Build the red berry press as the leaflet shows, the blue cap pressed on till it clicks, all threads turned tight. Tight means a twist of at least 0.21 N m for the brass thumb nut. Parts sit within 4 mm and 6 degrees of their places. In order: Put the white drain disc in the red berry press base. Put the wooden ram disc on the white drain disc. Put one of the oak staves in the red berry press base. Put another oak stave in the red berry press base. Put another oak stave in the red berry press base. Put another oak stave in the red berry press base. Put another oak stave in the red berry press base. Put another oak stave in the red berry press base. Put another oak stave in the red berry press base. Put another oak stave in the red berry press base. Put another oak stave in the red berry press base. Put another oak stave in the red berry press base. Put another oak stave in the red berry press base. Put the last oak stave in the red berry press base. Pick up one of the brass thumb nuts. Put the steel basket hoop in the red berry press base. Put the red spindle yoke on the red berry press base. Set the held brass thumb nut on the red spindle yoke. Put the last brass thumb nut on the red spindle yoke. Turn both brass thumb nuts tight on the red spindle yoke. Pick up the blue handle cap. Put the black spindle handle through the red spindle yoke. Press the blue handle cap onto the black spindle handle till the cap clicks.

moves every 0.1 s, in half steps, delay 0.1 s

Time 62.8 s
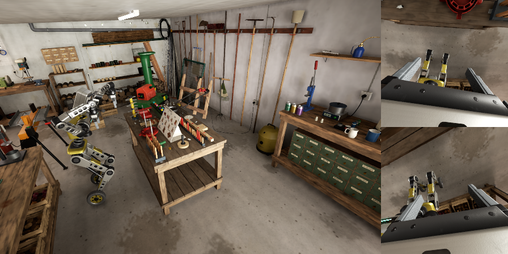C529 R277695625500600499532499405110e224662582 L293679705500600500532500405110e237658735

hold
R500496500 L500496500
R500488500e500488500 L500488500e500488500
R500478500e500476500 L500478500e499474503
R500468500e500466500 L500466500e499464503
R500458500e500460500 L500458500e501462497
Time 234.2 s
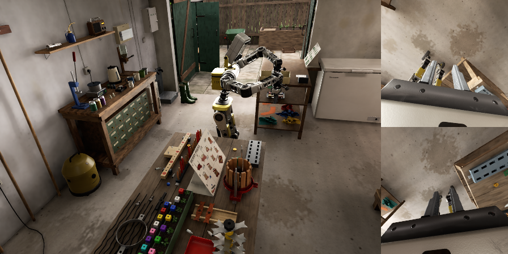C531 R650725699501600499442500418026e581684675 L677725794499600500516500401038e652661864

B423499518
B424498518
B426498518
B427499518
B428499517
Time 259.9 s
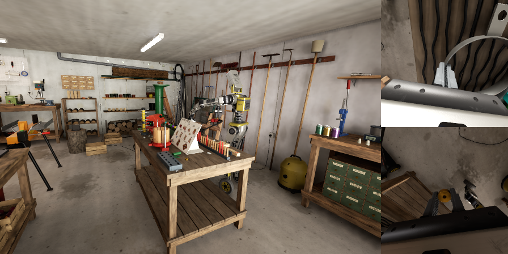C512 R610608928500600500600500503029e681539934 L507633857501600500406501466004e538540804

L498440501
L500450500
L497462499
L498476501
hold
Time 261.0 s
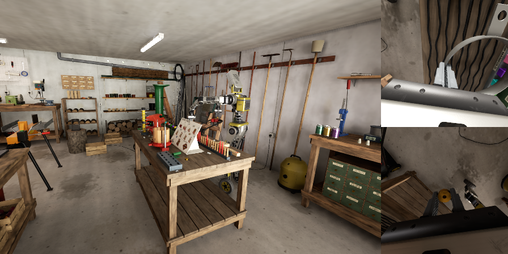C512 R609604927500600500600500503029e680538934 L507620857501600501406501466004e536531801

R469404467 L499428498
R468398465 L500424500499500503500
R467398463 L498422501
R467398463 L498422501
R469402467 L500422500
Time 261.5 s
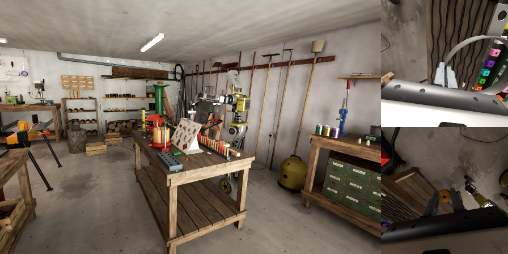C512 R600578918500600500600500503029e671529934 L507601857500600500406500466004e535519796

R474416471e462454490 L500422500
R479434478 L500422500
R489462487 L500422500
L500422500
R500500500 L500422500
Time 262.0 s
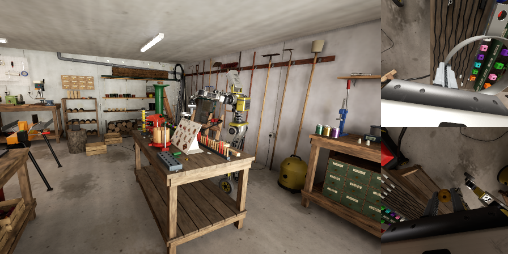C512 R595560912500600500600500503029e662519932 L507578857500600500406500466004e536508792

L500424500
L498424501
L498428501e510468505
L500440500e510472505
L500456500e508480504
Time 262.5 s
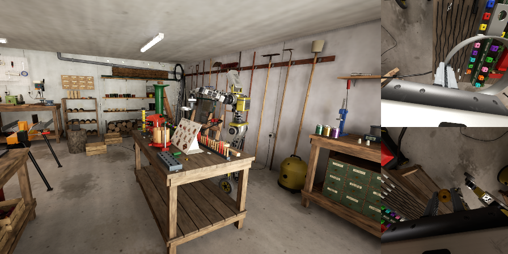C512 R594561912500600500600500503029e662520932 L507561857500600500406500466004e537502792

L500474500e505488502
Le501494504
hold
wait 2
B497500498
B492500496
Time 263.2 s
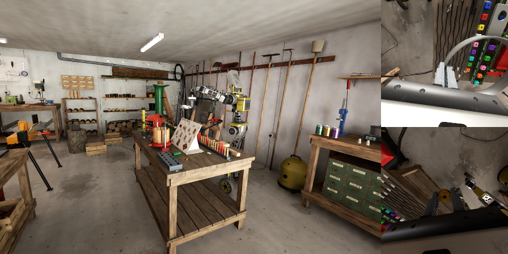C512 R594561912500600500600500503029e662520932 L507557857500600500406500466004e539499792

B486500492
B481500489
B476500486
B471501483
B466501480
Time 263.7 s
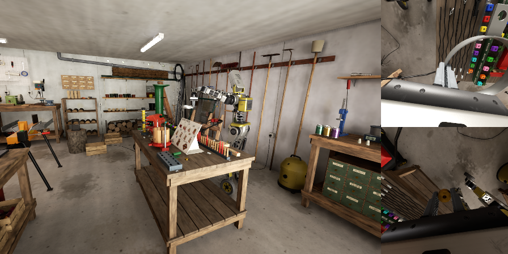C512 R605561908500600500600500499029e676520923 L515557856500600500405500469004e546500789

L502496499 B461501477
B456501474
B451501471
R504498499 B447501469
B444502467
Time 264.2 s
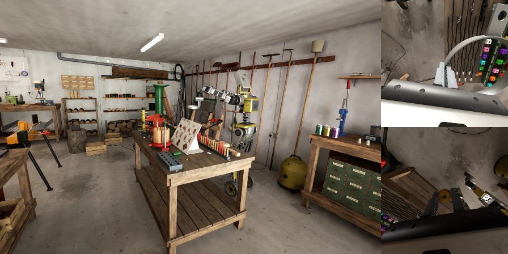C512 R631561896500600500599500489029e704520903 L536557852500600500402500479004e561500783

B440502465
L500496500 B437502463
B434502461
B432503459
B429503458
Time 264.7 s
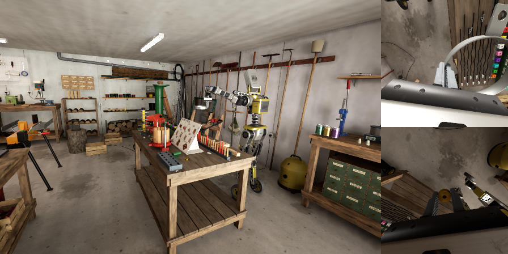C512 R662561876500600500597500477029e732520878 L563557845500600500400500491004e577500774

B427503458
B426503457
B426503456
B425503455
R500500500499500498500 B425503455
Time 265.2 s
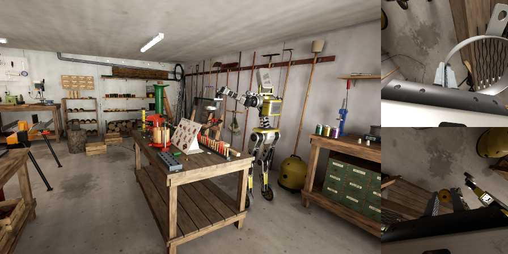C512 R698561845499600500593500462029e768520836 L595557830500600500400500507004e598500758

B425503456
B425503457
B426503457
B428503457
B430503458
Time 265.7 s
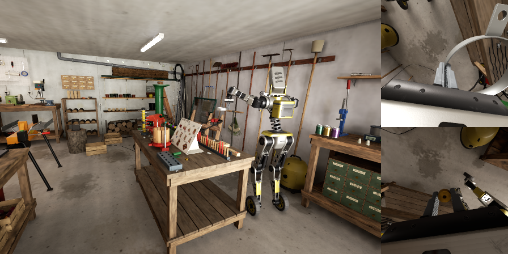C512 R730561808500600500585500447029e797520787 L626557810500600500403500523004e617500738

B433502460
B435502462
B438502464
B441502465
B445502467
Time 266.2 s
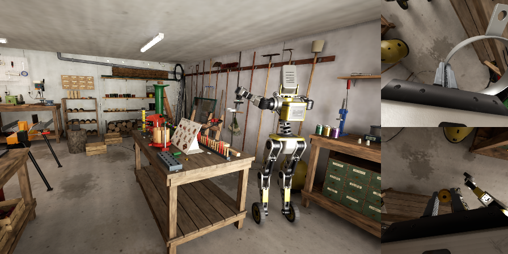C512 R753561770500600500576500435029e816520739 L651557787500600500407500537004e631500718

B449502470
B453501473
B457501475
B462500477
L498498501 B467500480
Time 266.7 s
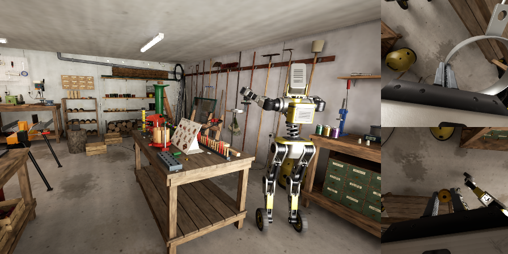C512 R766561740500600500569500427029e826520703 L666557768500600500412500547004e639500701

R499500503 B472500484
L498498501 B478501487
B483501490
B488500493
R500500500
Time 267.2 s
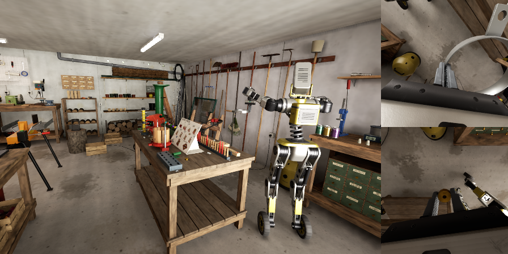C512 R772561724500600500564500423029e829520683 L674557758500600500415500552004e643499693

hold
L499498503
hold
hold
hold
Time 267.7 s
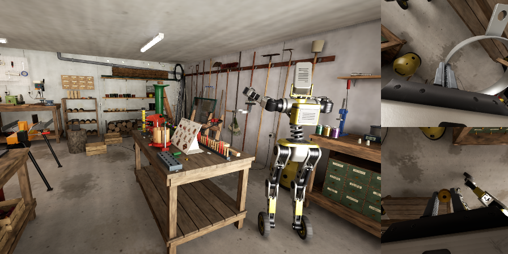C512 R772561722500600499564499423029e829520681 L674557757500600500415500552004e643500692

hold
hold
B499500499
B494500494
B488500487
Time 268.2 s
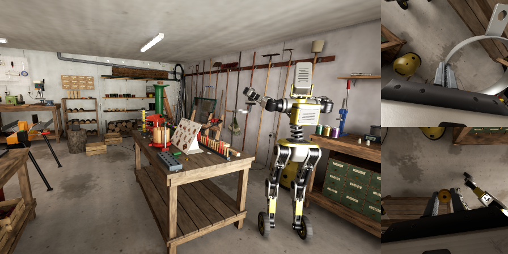C512 R773561721500600499564499423029e830520680 L675557757500600500415500553004e643500691

B481500481
B474501474
R501498497 L502496499 B468501468
B462501462
B457501457
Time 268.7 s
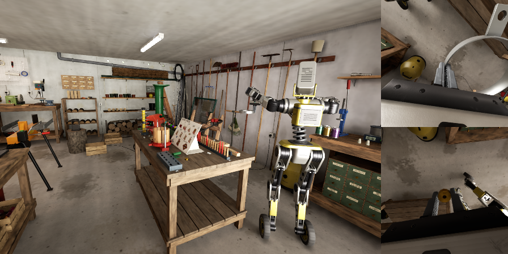C512 R782561702500600499555499417029e834520655 L688557747500600500421500562004e650500686

L501496497 B452502451
B447503446
B442504441
R501498497 B439504437
L499494498 B435504434
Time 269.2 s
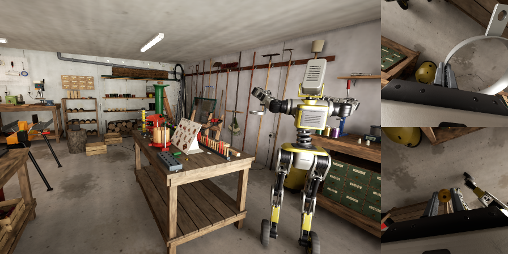C512 R794561661500600500537500407029e835520604 L712557724500600500436500576004e661500672

B432504431
L500496500 B430504429
B428505427
L500498500 B427505425
R497500499 B426506424
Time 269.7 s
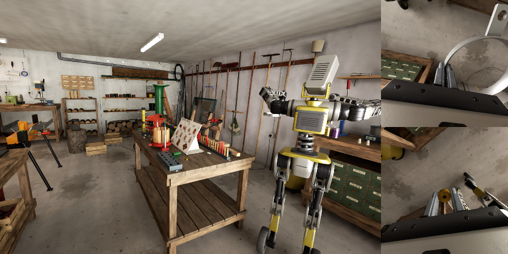C512 R797561611500600500514500401029e825520552 L732557692500600500456500590004e670500656

B426505424
B427505425
B428505426
B429505428
B431504430
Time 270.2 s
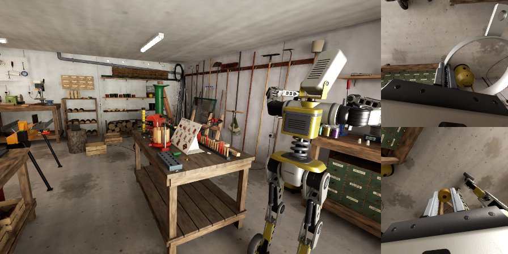C512 R784561554500600500486500401029e796520490 L745557650500600500482500598004e675500632

B434504433
B438504436
B442504440
B446503445
L499498503 B450502450
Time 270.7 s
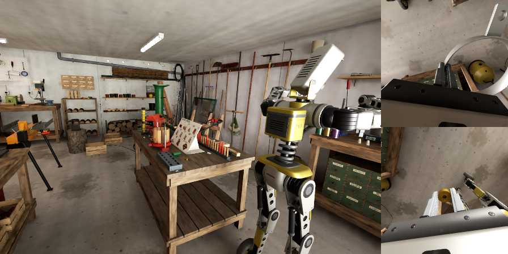C512 R762561510500600500462500407029e756520443 L746557612500600500506500600004e675500611

B455501455
B461501460
R501500502 B467501466
L501498502 B473501472
B479501478
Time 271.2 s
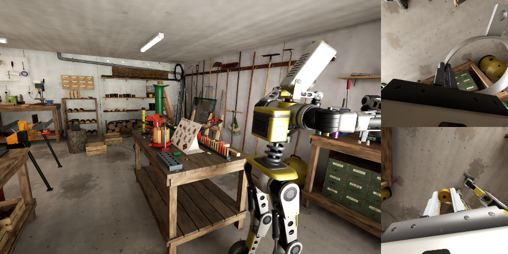C512 R742561485500600500449500414029e724520419 L742557589500600500521500598004e671500598

R501500502 L501496502 B485500485
L500498504 B492500492
hold
hold
hold
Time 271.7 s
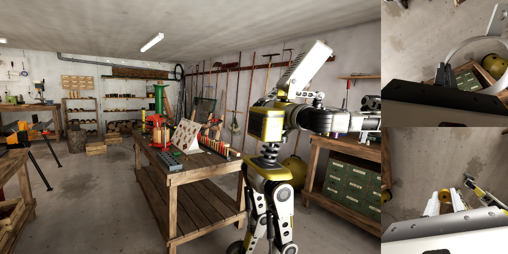C512 R737561480500600500446500416029e714520413 L741557584500600500525500597004e669500594

hold
hold
hold
hold
B498500501
B492500503
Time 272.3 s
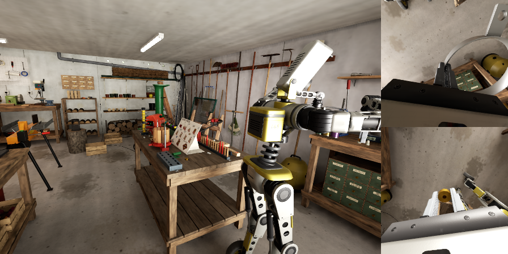C512 R737561480500600500446500416029e714520413 L741557584500600500525500597004e669500594

B482500506
B471500510
B461500513
B453499516
B446499518
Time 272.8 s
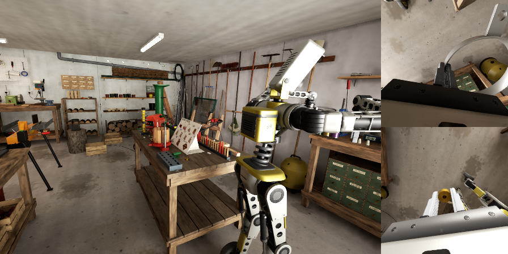C512 R723561480499600500448499414029e705520413 L724557584500600500522500598004e655500593

B440499521
R498498501 B435499522
L496496501 B432498523
B431498523
B432498524
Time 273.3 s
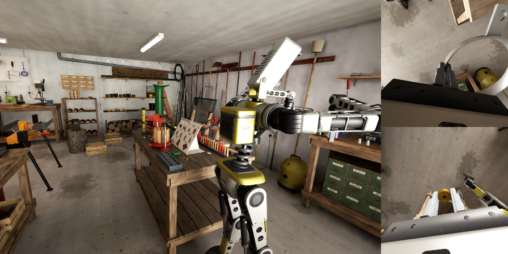C512 R691561480500600500455499410029e679520412 L683557584500600500514500599004e615500587

B434499523
B437499522
B442499520
B449499517
R501500497 L504498499 B457499514
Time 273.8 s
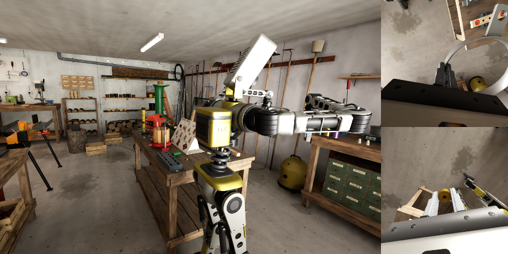C512 R656561477500600500463500407029e648520408 L639557580500600500505500600004e567500576

B466500512
B475500509
B485500505
hold
hold
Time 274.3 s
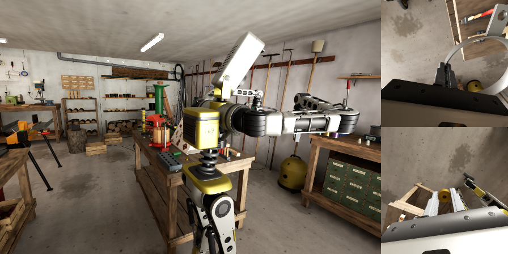C512 R644560475500600500466500406029e638520406 L625557577501600500502500600004e553500572

L503498501
hold
hold
hold
hold
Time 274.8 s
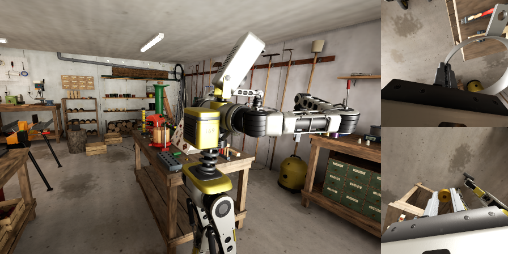C512 R645561475500600500466500406029e639520406 L625557578500600500502500600004e553500572

hold
B497500496
B491500491
L499496498 B485500485
B480500480
B474501475
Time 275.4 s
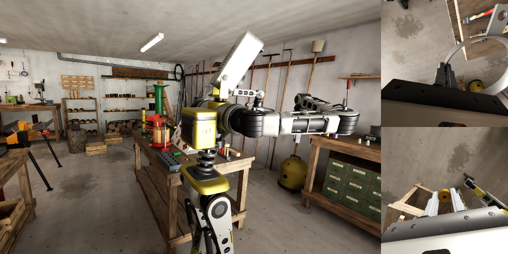C512 R642561470500600500463499407029e634520402 L625557573500600500506500600004e553500570

B469501470
L499496498 B464501464
R499498496 B459501459
B455502454
B450503450
